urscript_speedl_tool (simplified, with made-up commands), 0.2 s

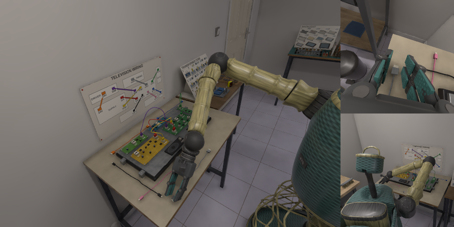R -30 673 412, -41 71 -57, -80 0 59, 31. Base. Camera 718, -4 55 83, 100 7 0

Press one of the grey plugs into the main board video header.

speedl(in_tool([-0.037, 0.004, 0.040, 0.02, 0.00, -0.01]), a=5)
rq_move(184)
set_base([0.000, 0.000, 0.00])
